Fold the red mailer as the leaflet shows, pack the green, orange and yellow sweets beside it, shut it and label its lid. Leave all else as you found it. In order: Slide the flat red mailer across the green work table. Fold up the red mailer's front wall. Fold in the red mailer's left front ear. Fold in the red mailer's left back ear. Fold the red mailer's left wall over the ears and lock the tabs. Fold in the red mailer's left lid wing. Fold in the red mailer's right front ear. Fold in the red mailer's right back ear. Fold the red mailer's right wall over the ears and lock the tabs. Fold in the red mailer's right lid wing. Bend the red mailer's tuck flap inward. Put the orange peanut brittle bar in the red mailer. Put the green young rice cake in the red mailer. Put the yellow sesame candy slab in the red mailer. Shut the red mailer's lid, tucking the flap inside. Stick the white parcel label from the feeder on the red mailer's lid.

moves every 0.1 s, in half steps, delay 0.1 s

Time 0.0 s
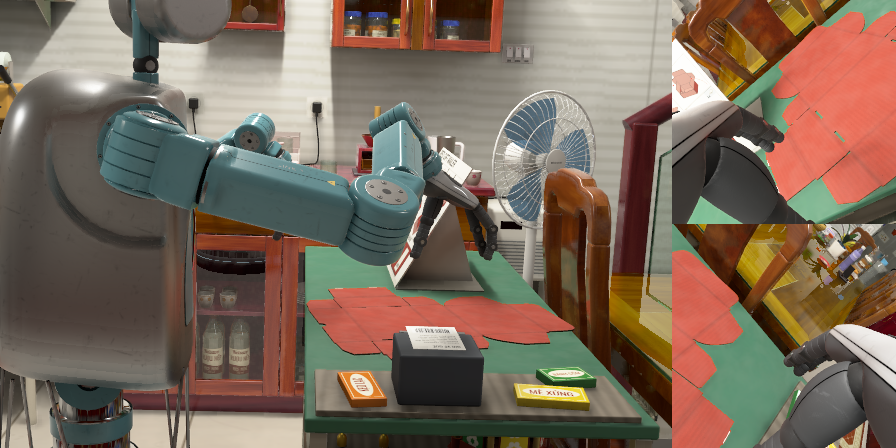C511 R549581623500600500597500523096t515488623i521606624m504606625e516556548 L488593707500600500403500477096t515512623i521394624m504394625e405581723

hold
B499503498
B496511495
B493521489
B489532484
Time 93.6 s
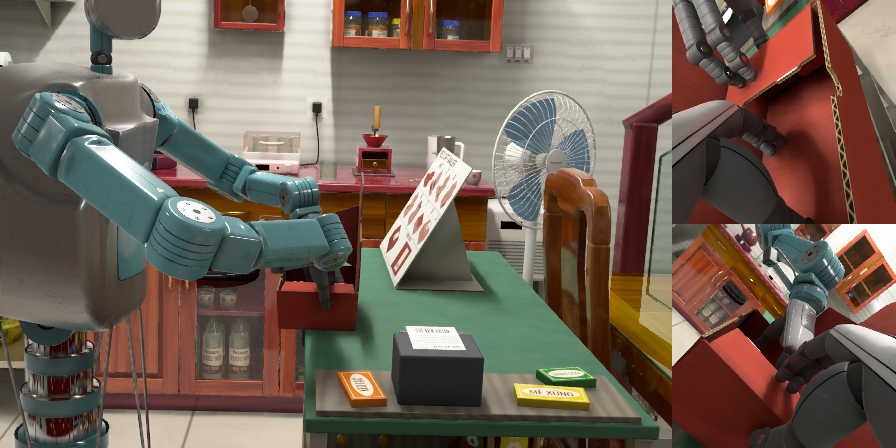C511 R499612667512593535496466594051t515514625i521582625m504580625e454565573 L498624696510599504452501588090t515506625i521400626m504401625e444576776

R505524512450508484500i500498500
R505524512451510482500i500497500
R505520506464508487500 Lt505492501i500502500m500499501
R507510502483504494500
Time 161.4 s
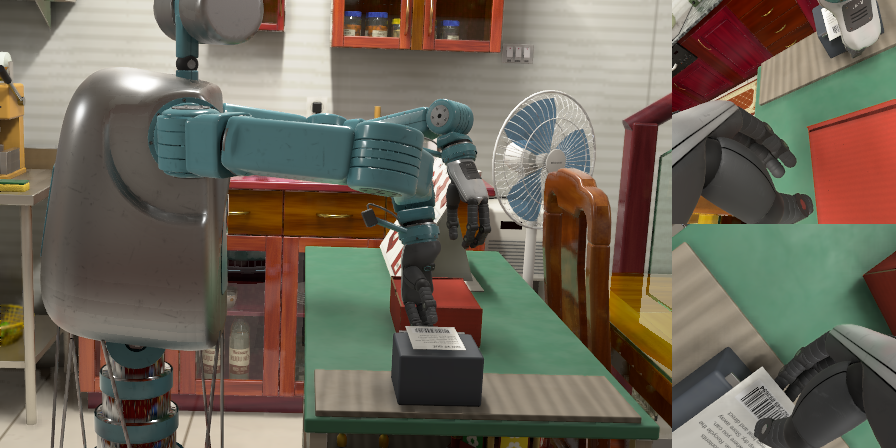C511 R540606600524554420498583556026t516525625i521566625m504566626e518538560 L560584670493599512451486586030t515475625i521431625m504431626e496549726

R500496500t500505500i500495500m500494500
Rt499505500i500495500m500494500
Rt499505500i500495500m500494500
R500498500t500505500i500495500m500494500
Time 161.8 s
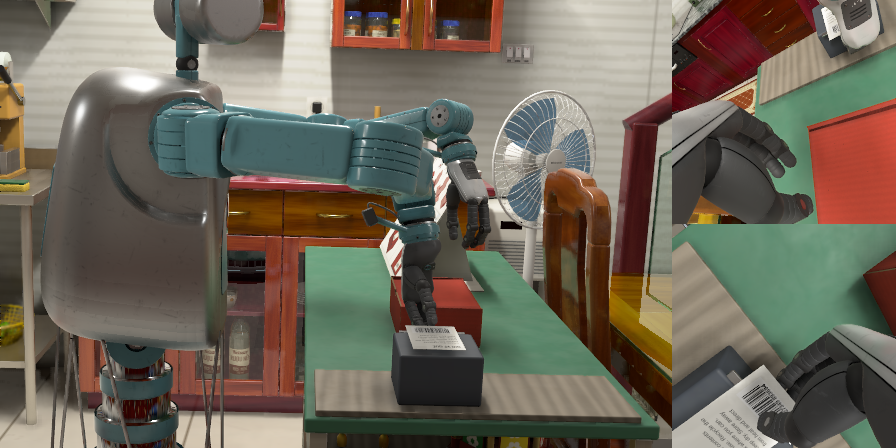C511 R540605600524554420498583556012t515532625i521560625m504558626e518537560 L560585670493599512451486586030t515475625i521431625m504431626e496549726

R500496500t500505500i500495500m500494500
Rt500505500i500495500m500495500
Rt500506500i500494500
Rt500506500
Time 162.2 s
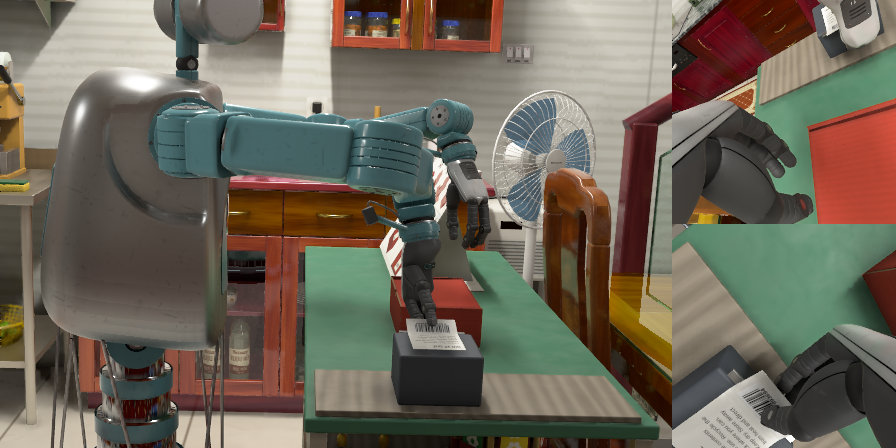C511 R540605600524554420498583556001t515537625i521554626m504552626e518537560 L560585670493599512451486586030t515475625i521431625m504431626e496549726

Rt500504499i500498499m500498499
Rt501507496i500496497m500495497
Rt501512494i500494496m500494496
Rt501513495
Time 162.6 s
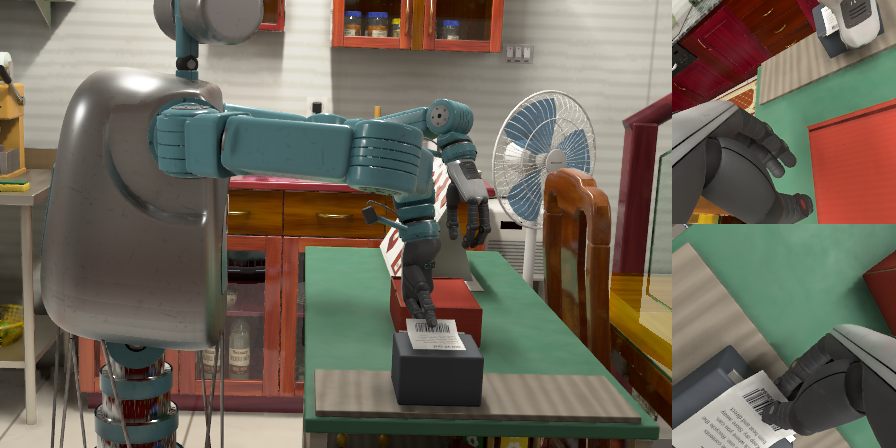C511 R540605600524554420498583555000t515539625i521551625m504552626e518537560 L560585670493599512451486586030t515475625i521431625m504431626e496549726

hold
Rm501495498
hold
Ri499495498
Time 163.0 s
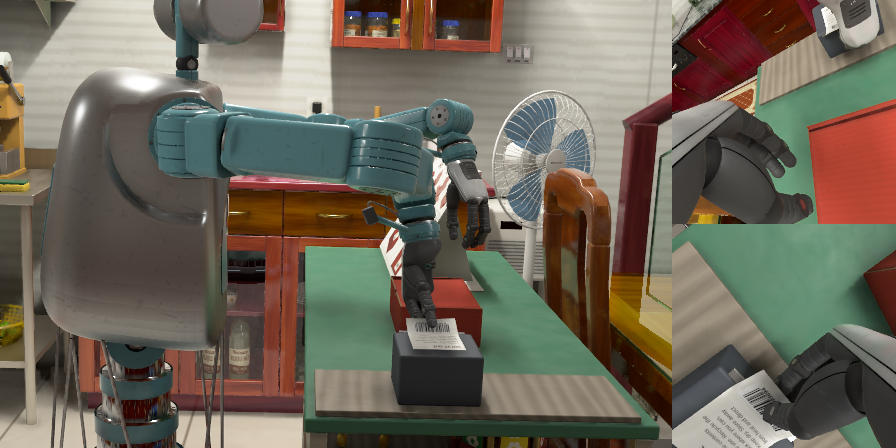C511 R540605600524554420498583555000t515539624i521551624m504551625e518537560 L560585670493599512451486586030t515475625i521431625m504431626e496549726

R500498500
R500482497
R500464494503500500500e492476486
R500448492510500499500e484472471
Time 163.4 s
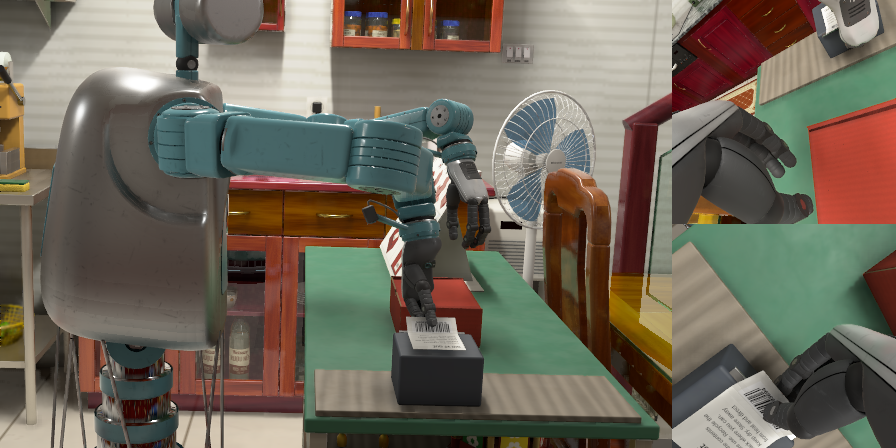C511 R540603600524554420498583556000t515540624i521551624m504551625e518537559 L560585670493599512451486586030t515475625i521431625m504431626e496549726

R500442489520500501500e472472452
R499434484532500503500e456476432
R501424483545500502500e441480421
R499426484548498502500
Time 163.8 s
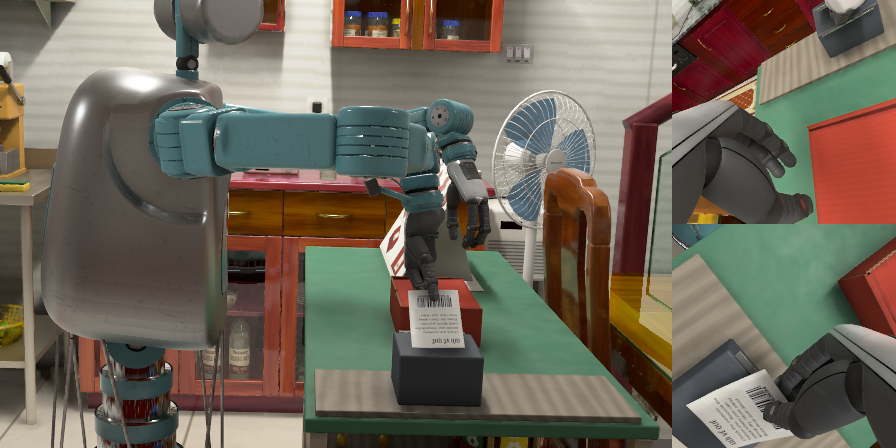C511 R540592598524566428497574567000t515540624i521551624m504550625e512531550 L560585670493599512451486586030t515475625i521431625m504431626e496549726

R495436494544492503500
R482460522524470502500
R471480551503448500500
R467494571492436497500
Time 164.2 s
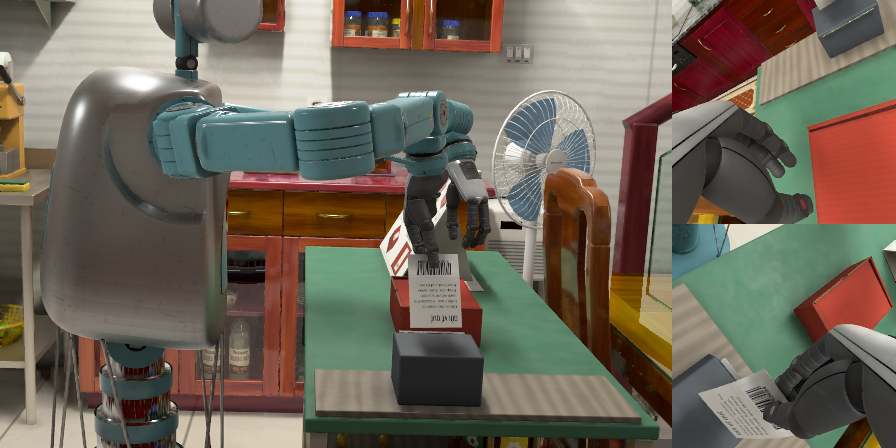C511 R538579600531584455484552584000t515540624i521551624m504550625e503529539 L560585670493599512451486586030t515475625i521431625m504431626e496549726

R467498579492432497500e543484553
R471500584492432497500e546480561
R477500590492434494500
R485502596493434493500
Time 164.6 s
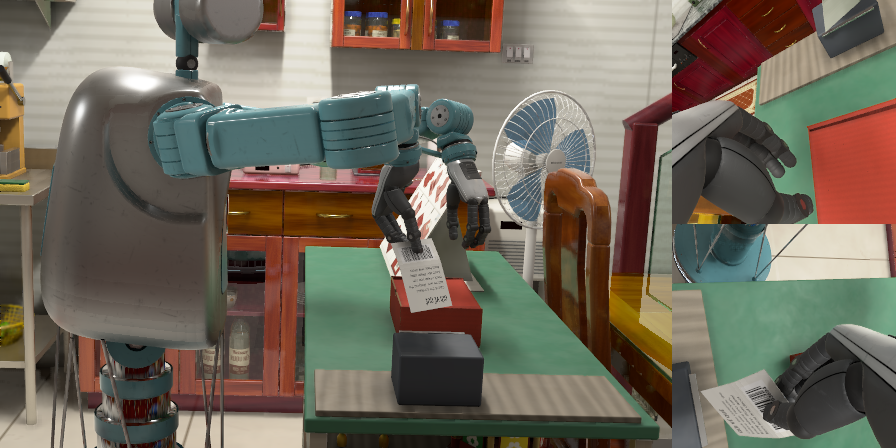C511 R532578618552580470448558563000t515540624i521551624m504550625e513525552 L560584670493599512451486586030t515475625i521431625m504431626e496548726

R492502600495436494500
R504504602496440496500
R516504600497442494500
R526506599499446493500e525502583
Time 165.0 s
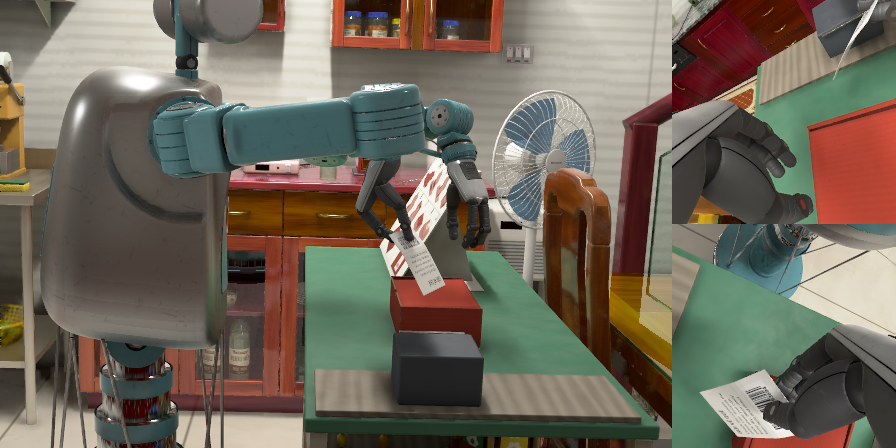C511 R532578640564577495428562531000t515540624i521551624m504550625e521526571 L560585670493599512451486586030t515475625i521431625m504431626e496548726

R530506595500448492500e518500579
R529514585498452486500
R526524569498460477500
R518542543500476465500
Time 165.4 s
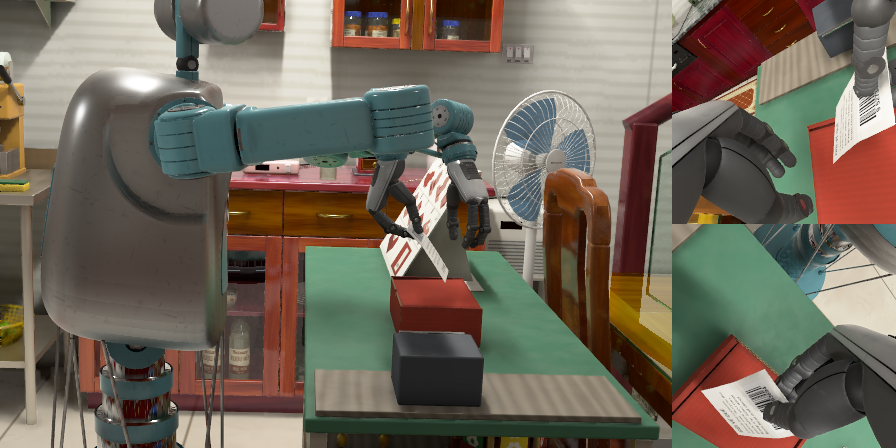C511 R538581661568571518427569502000t515540624i521551624m504550625e524527586 L560585670493599512451486586030t515475625i521431625m504431626e496549726

R511558517502492455500
R504564504500498456500i500495498m500494497
R500560500501500466500
R497552500502500482500
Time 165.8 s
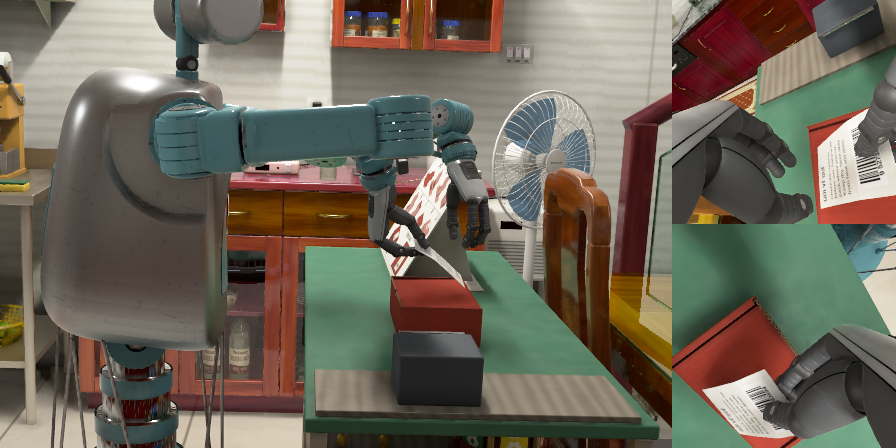C511 R541590665583551523448585498000t515540624i521551624m504550625e525530590 L560584670493599512451486586030t515475625i521431625m504431626e496549726

R493544498501500499500
R493538498500500508500
R493532498499500514500
R496518498
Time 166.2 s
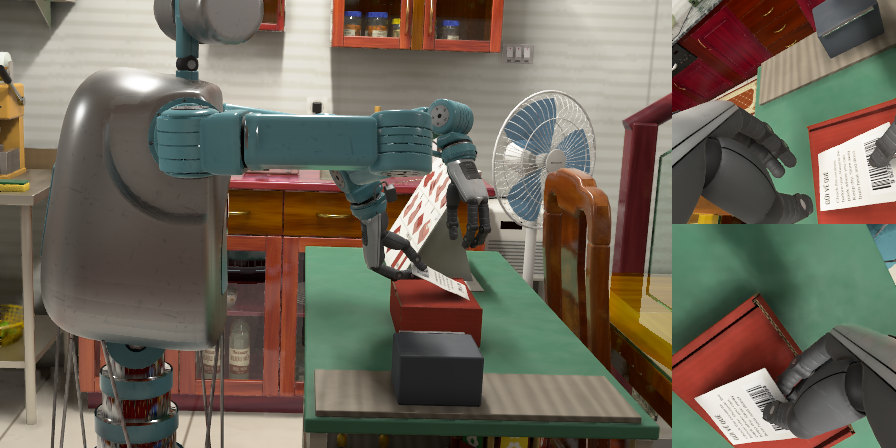C511 R540600665585546523453588498000t515540624i521551625m503549625e525536592 L560584670493599512451486586030t515475625i521431625m504431626e496549726

R497506500501500504500
hold
R500500500
L499504499
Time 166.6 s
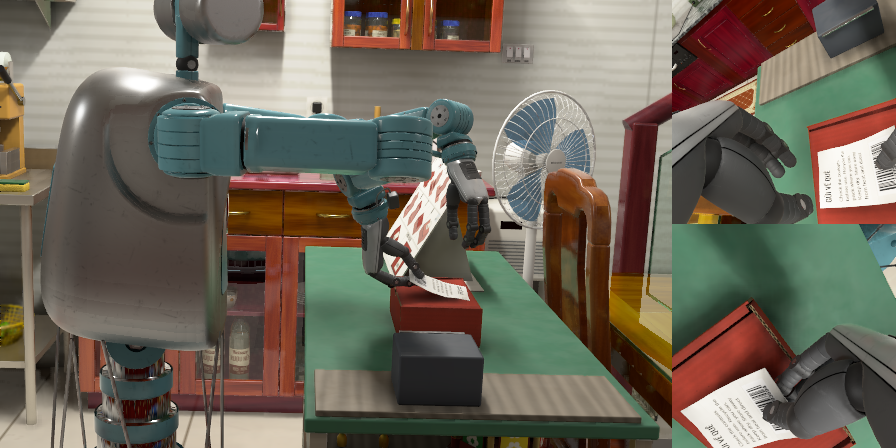C511 R539603665583550524449586499000t515540624i521551625m503549625e525537591 L560585670493599512451486586030t515475625i521431625m504431626e496549726

R501500499500496500500 L493522495497502497500
R502500496500494500500 L489542491492504494500e488530522
R503500494500492500500 L488552490490506493500
R503500494500492500500 L486554488490506493500
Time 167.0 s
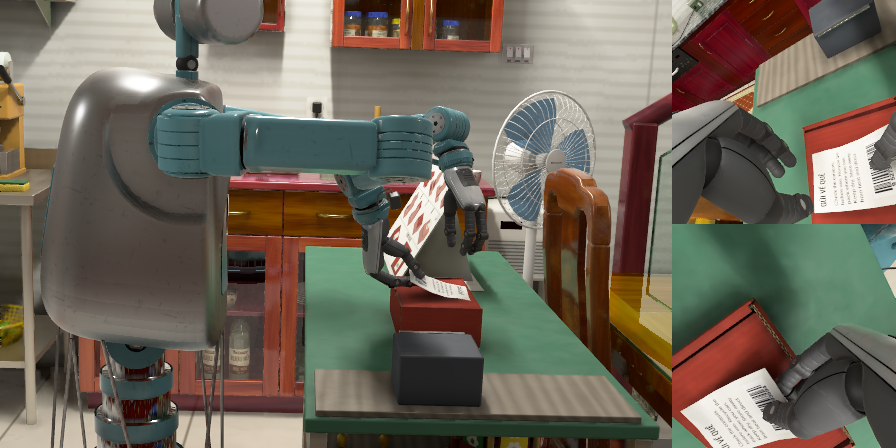C511 R539603665583550526449586497000t515540624i521551625m503549625e525537590 L558589669495599509452489587030t515475625i521431625m504431626e495552728

R503500494500492500500 L486554488489506494500
R503500497500492500500 L489550488489506494500
R501500499 L493532493493504495500
R501500499500498500500
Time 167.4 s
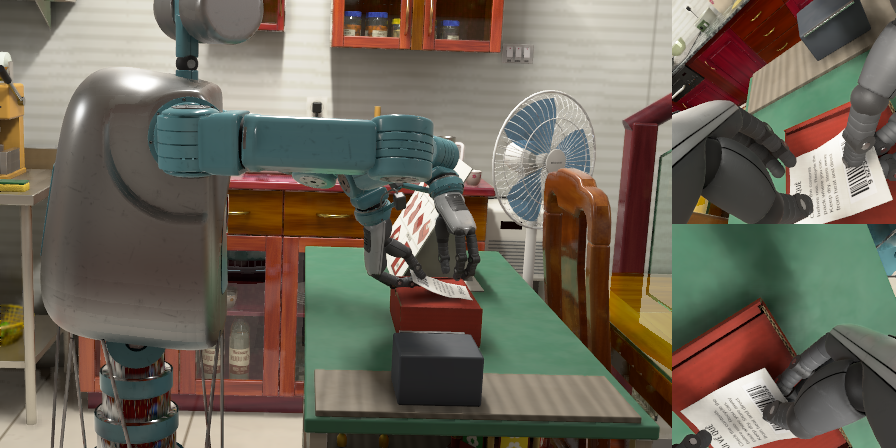C511 R540603664581550531449586494000t515540624i521551625m503549625e525537587 L556601666501600501456499590030t515475625i521431625m504431626e491562731

hold
hold
R501500499498500504500 L499508501
R501498499500498508500 L499518501
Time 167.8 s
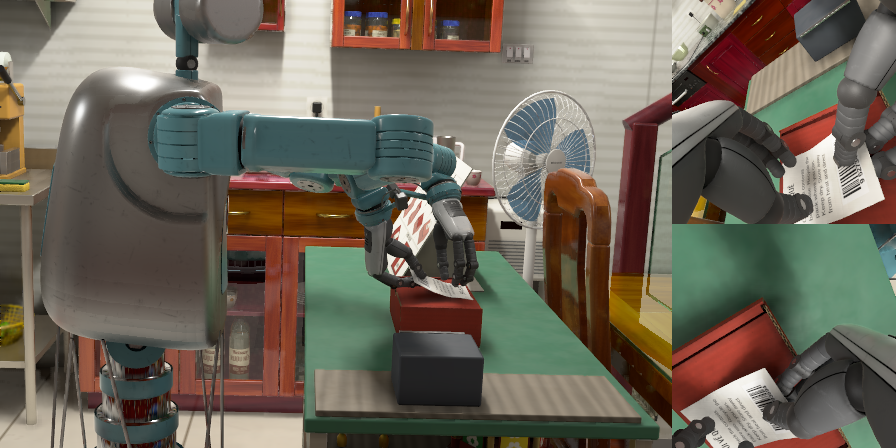C511 R540603664580551531449586494000t515540624i521551625m503549625e525537587 L556602666501600501456500590030t515475625i521431625m504431626e491563732

R503498500500498508500 L499524501
R503500500500498508500 L500524500
R503500500501498510500 L499522499
R503498500501498510500 L497524500
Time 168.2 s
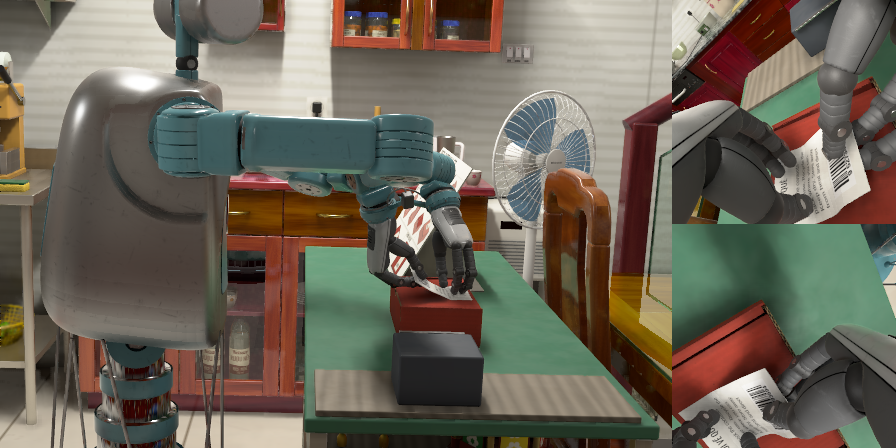C511 R540603664577555532444582493000t516540624i521552625m504549625e525537586 L556606666501600501456500590030t516476625i521431625m504431626e490564731

L499524501
hold
R501498499 Lt499498500
hold
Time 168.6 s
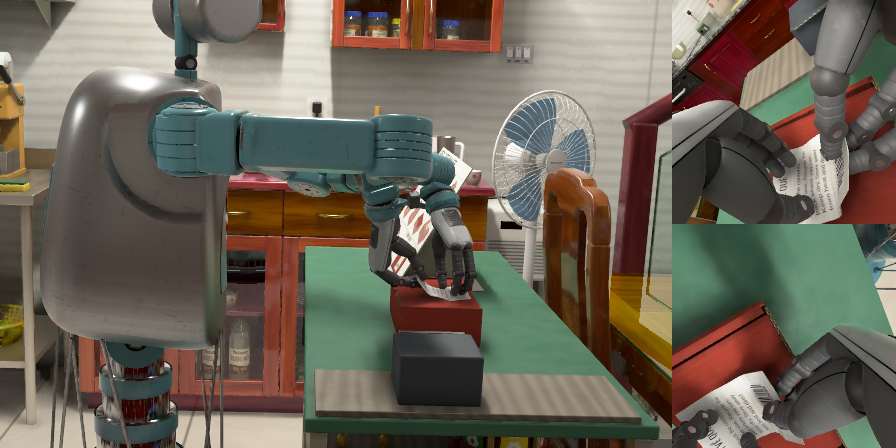C511 R540603664574559533440580492000t516540624i521552625m504549625e525537585 L555606666502600501456499590031t516477625i521431625m504431626e490564731

R501502501
hold
hold
Rt499512495i499493497 Lm500499499
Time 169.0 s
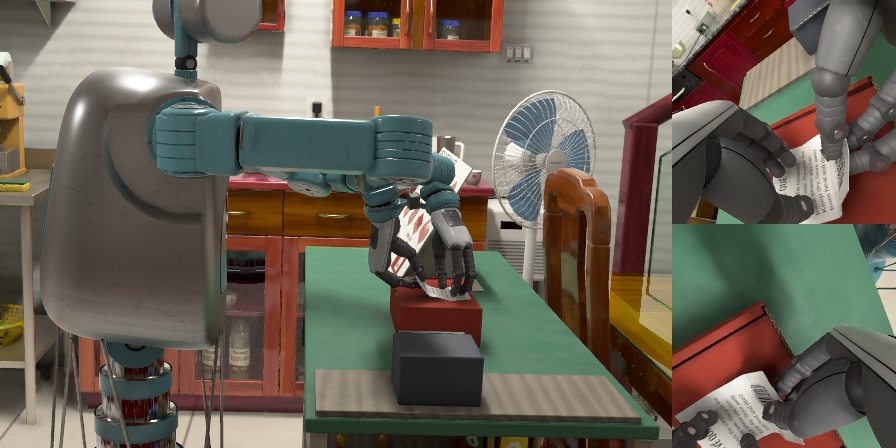C511 R540603664574559533440580492000t516540624i521552625m504549625e525537585 L555606666501600502456499590031t516477624i521431625m504431625e490564731

R503498500t499510496i499494498m501496498
Rt500504499i500497499m500498499 Lt499497500
R501496499t500499500i500501500m500501500
Rt500499500 Lm501500501
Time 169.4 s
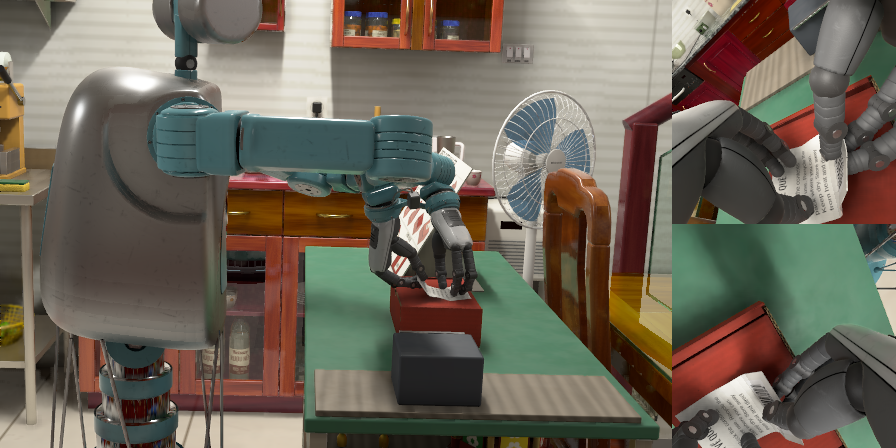C511 R540603664574558533440580492000t516539624i521553625m503550625e525537585 L555606666501600502456499590031t515476624i521431625m504430624e490564731

Rt500498500i500502500m500502500 Lt498497500
Rt500498500i500502500m500502500
Rt500495500i500503499m500504499
Rt500495500i500505499m500510499 Lm499500500
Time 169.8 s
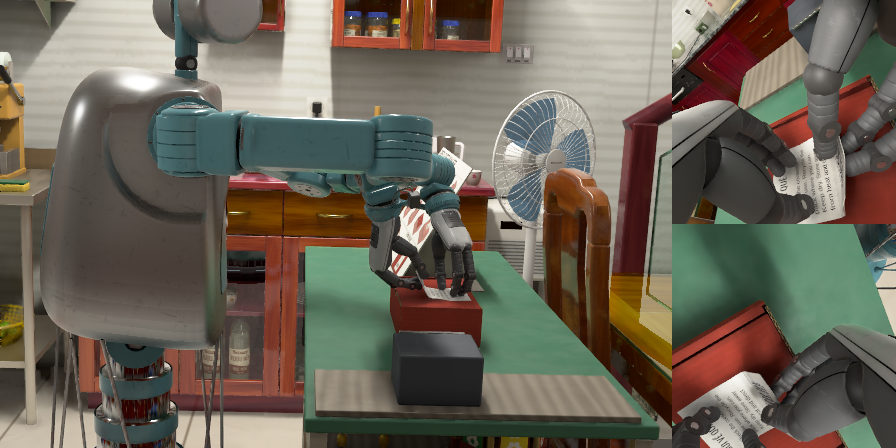C511 R541603664574558533441580492004t516537624i522558626m503554626e525537585 L555607666501600502456499590030t516476625i521431625m505430625e490565731

Rt499496500i500505499m501509498 Lt497497499
Rm501508499
Ri499500499m501501500
Rm500498501 Lt496496499
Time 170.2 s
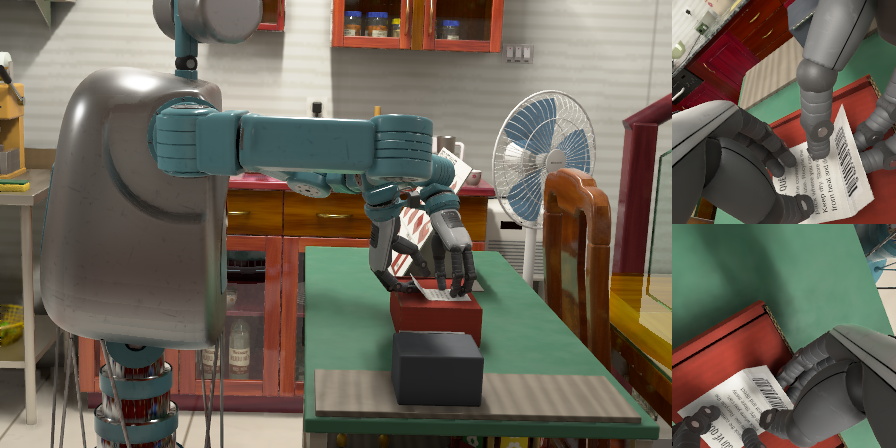C511 R541602664574558533441580492017t515533624i522565626m504564624e525537585 L555607666501600501456499590030t516476624i521431625m504431625e490565731

R501500499i499497499
Ri500497500 Lt497496500
R503500500
R503500500
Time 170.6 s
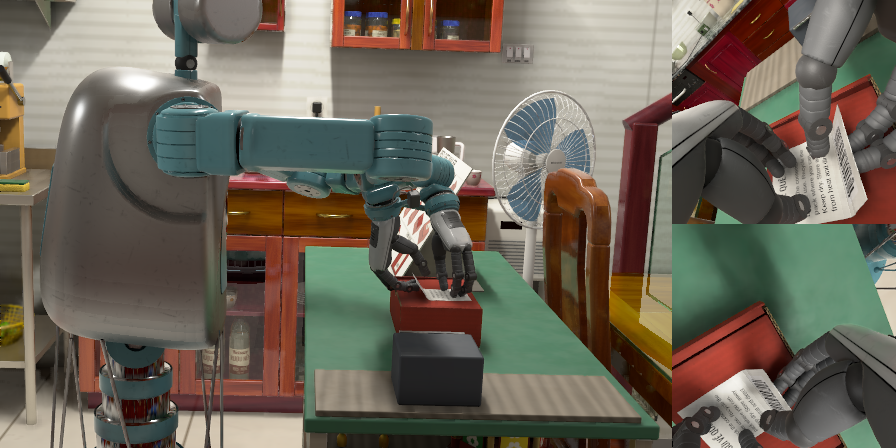C511 R540602663574558533441580492014t515533624i521562625m504562625e525536585 L555607666502600501456500590028t514474624i521431625m504431625e490565731

Ri500499500
R500500500 Lt499499500i501499500
R496500498 Lt500499500
R494500500 Li501499501
